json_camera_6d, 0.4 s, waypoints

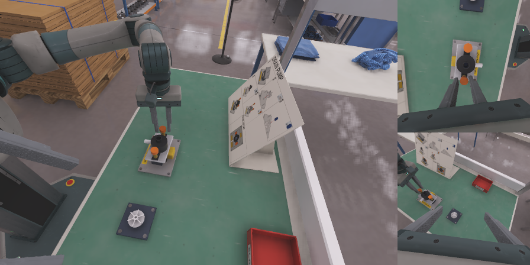R -197 102 252, 50 43 75, 28 74 -61, 128. L -129 -17 646, -8 66 75, -99 3 -12, 32. Base. Camera 590, 8 -66 -75
{"right": {"position": [-0.197, 0.102, 0.252], "rotation": [0.819, -0.515, -0.252, 0.276, 0.740, -0.614], "gripper": 0.128}, "left": {"position": [-0.129, -0.017, 0.646], "rotation": [0.101, 0.754, -0.649, -0.992, 0.027, -0.124], "gripper": 0.032}, "base": [0.000, 0.000, 0.000]}

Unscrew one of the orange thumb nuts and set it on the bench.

{"right": {"position": [-0.197, 0.102, 0.252], "rotation": [0.819, -0.515, -0.253, 0.276, 0.740, -0.614], "gripper": 0.128}, "left": {"position": [-0.130, -0.017, 0.647], "rotation": [-0.818, 0.385, -0.427, -0.569, -0.647, 0.508], "gripper": 0.032}, "base": [0.000, 0.000, 0.000]}
